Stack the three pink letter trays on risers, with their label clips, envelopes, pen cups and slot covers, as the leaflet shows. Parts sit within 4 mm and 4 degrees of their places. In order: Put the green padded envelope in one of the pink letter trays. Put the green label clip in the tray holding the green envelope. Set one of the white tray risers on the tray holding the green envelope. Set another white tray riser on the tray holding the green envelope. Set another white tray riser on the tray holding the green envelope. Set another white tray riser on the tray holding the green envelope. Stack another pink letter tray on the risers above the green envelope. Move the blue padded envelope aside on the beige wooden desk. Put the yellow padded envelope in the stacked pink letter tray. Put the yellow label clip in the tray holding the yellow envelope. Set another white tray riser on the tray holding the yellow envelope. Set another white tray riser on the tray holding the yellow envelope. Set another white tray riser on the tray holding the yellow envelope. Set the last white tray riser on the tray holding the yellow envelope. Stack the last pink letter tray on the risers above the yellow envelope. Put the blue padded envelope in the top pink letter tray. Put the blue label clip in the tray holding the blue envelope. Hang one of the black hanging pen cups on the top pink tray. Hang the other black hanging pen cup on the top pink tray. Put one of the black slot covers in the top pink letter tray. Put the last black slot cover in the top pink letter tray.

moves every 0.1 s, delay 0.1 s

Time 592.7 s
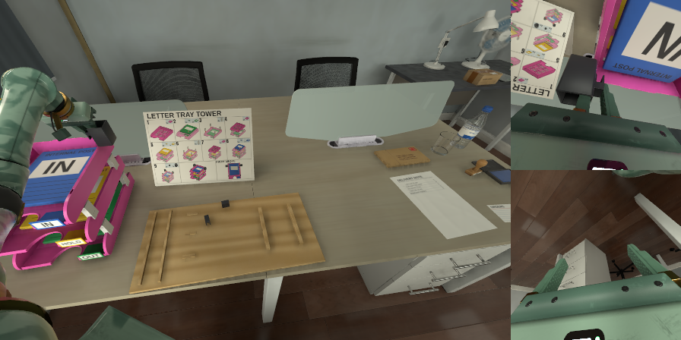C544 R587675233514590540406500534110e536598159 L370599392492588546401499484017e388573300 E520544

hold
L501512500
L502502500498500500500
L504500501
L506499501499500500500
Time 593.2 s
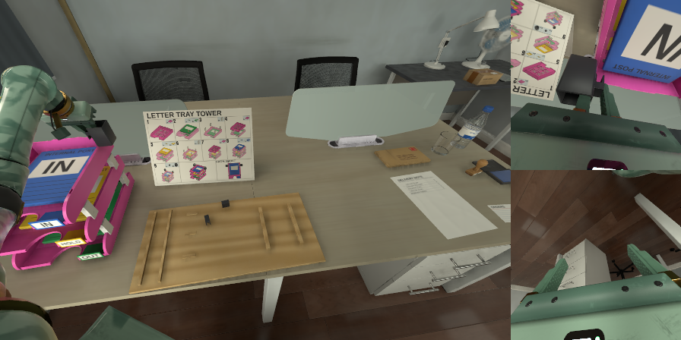C544 R587675232514590540406500534110e536598159 L370599391492589545401499484017e388573300 E520544

L505499500
hold
hold
hold
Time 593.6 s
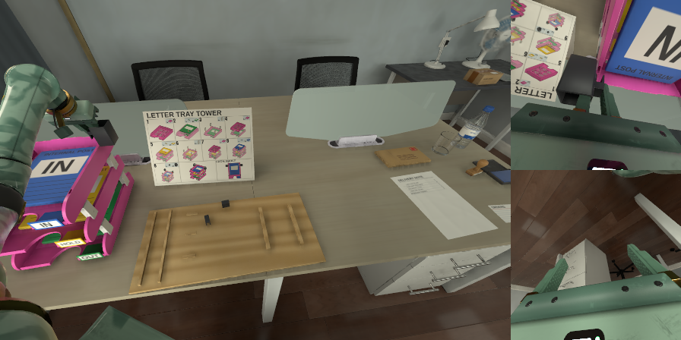C544 R587675232515591540406500534110e537598158 L372599391492590544401498484017e389573300 E520544

hold
hold
hold
L500509500501500500500
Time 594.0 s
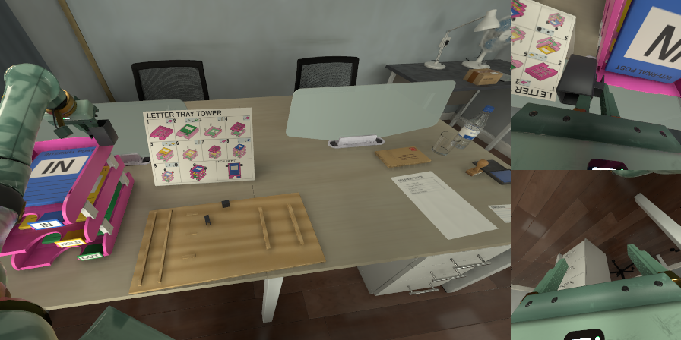C544 R587675232515590540406500534110e537598158 L372599391492590544401499484017e389573300 E520544

L499517500
L500512500501500500500
L500504500
hold
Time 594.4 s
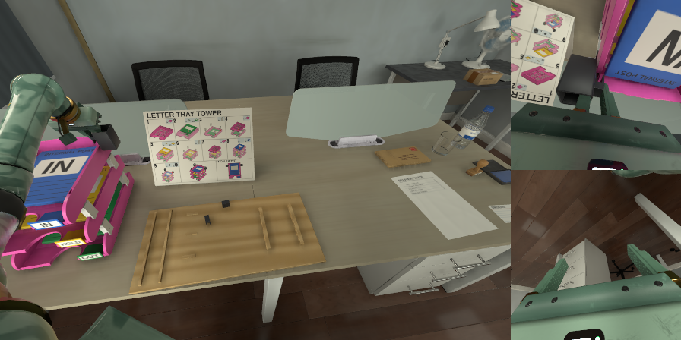C544 R587675232515590540406500534110e537598158 L372604391492589545401499484017e389575298 E520544

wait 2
L501501501501500500500
L501503501502500501500
L501506500
L501509500
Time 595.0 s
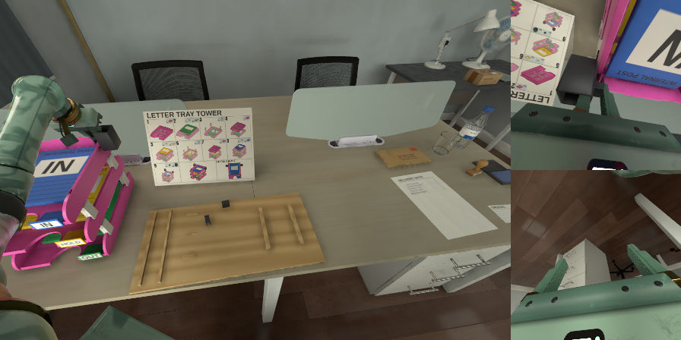C544 R587675232515590540406500534110e537598158 L372604391491588546401498484017e389576298 E520544

L500512500
L500512500
L500507500
hold
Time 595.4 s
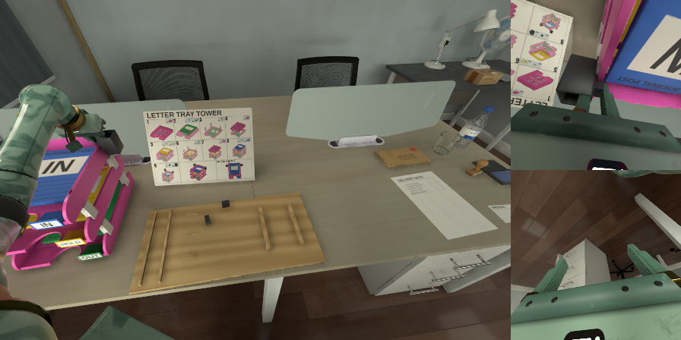C544 R587675232515590540406500534110e537598158 L372609391491588546401498484017e390578297 E520544

hold
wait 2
L501502500500500500512
hold
L500502500
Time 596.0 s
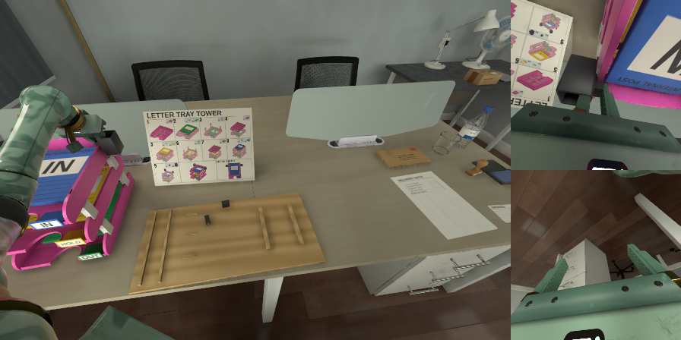C544 R587675232515590540406500534110e537598158 L372609391491588546401498484028e389578297 E520544

hold
L500490499
L500475499
L502463498
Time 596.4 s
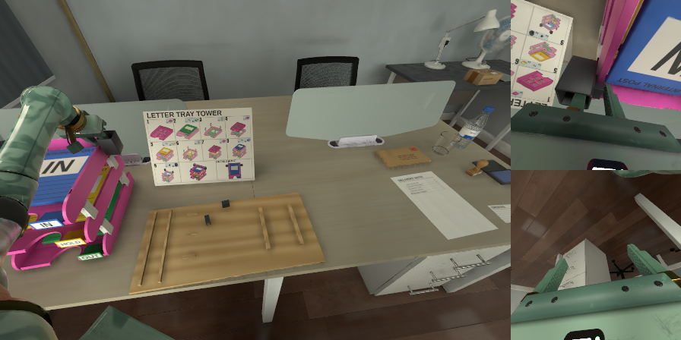C544 R587675232515590540406500534110e537598158 L372608391491588547401498484029e389578297 E520544

L505459496500501501500
L515468490499506501500
L529485481497513501500
L539502475496517501500e495512485
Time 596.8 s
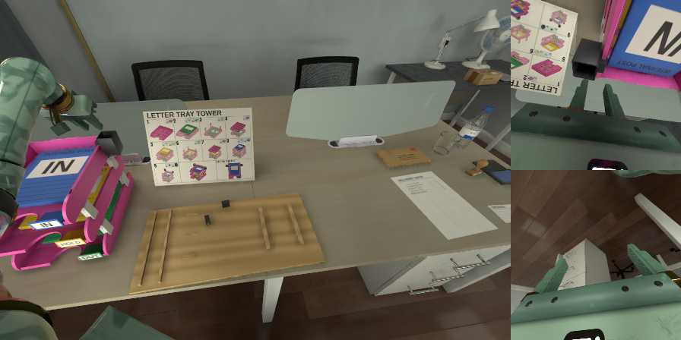C544 R587675232515591540406500534110e537598158 L374594390490588547401497485029e387573297 E520544

L542514473496519501500e497518483
L542521475496519501500e499519483
L543527476496519501500e501519484
L542529478496519501500e504519486
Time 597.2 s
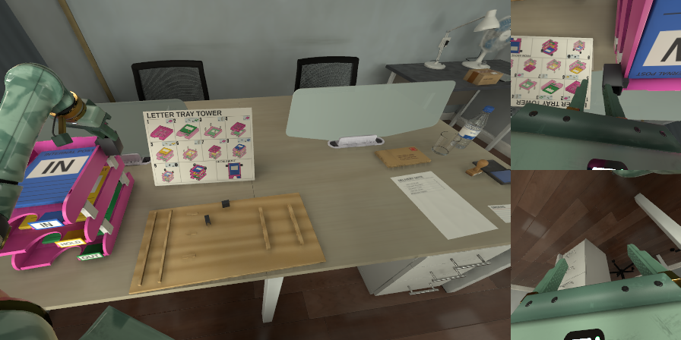C544 R587675232515590540406500534110e537598158 L392596378501590544401495514029e386579290 E520544

L543530479496519501500e507519489
L543530482496518502500e509518492
L542529485496518502500e510516495
L542529487497518501500e513516499
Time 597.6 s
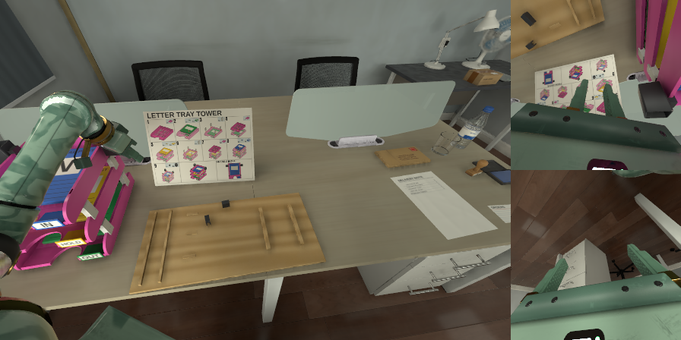C544 R587675232515590540406500534110e537598158 L411609370510592538409493541029e388587285 E520544

L543529490497518501500e515516502
L543529493496518501500e519515506
L542528496496518501500e522514508
L543528498497518501500e525514510
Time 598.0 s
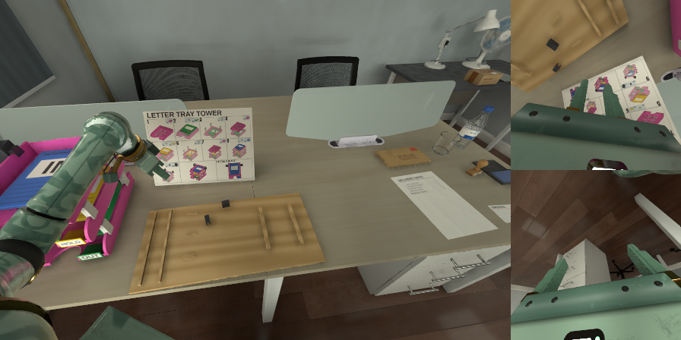C544 R587675232515590540406500534110e537598158 L427620366516594531422494562029e395594286 E520544

L544528501497518502500e528513512
L543528503497518502500e531512514
L543529505498517502500
L543530507498517501500
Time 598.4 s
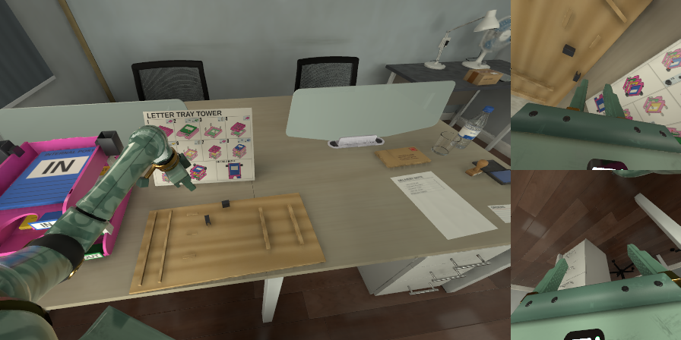C544 R587675232515590540406500534110e537598158 L446632366521596520442496581029e407600292 E520544

L542529509497517501500
L538528509498515502500
L531523508499512502500
L521515505499508501500
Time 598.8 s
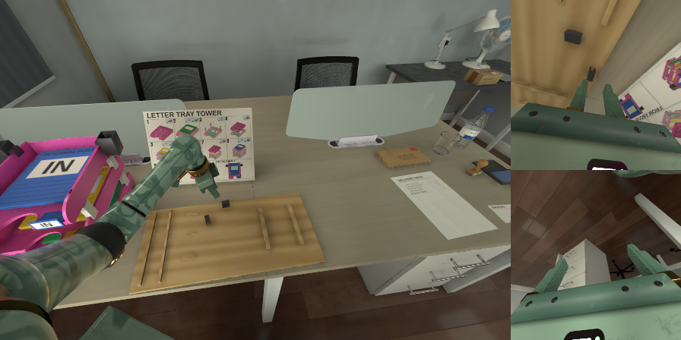C544 R587675232515591540406500534110e537598158 L468647369523597509468499595029e423602299 E520544

L509506502500504500500
hold
hold
hold
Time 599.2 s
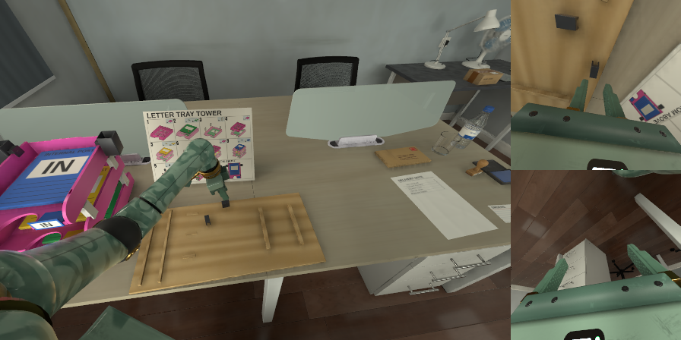C544 R587675232515591540406500534110e537598158 L474651370523597506477500597029e429601302 E520544

hold
hold
hold
L499500500
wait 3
L500508496499499500500
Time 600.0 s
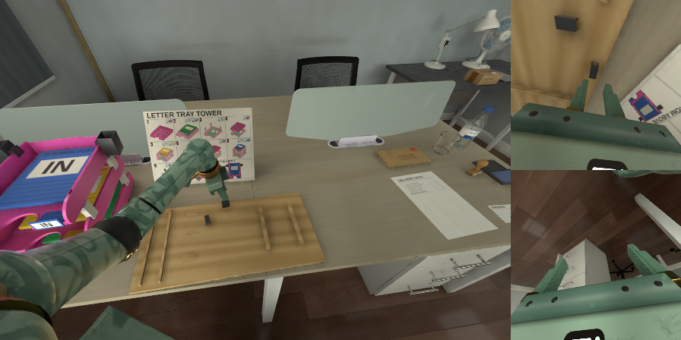C544 R587675232515591540406500534110e537598158 L473651370523597506476499597029e428601302 E520544

L500516493499498500500
L500521495
L499522499
L499520500
